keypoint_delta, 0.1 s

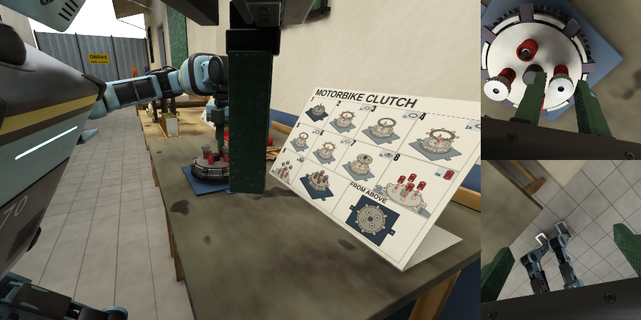R -4 54 60, 0 100 0, -14 0 -99, 110. L -39 206 630, 0 100 0, 80 0 -61, 32. Base. Camera 307, 0 36 93, 100 -1 0

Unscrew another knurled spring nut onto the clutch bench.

R500500500 L500501500481499484520499516
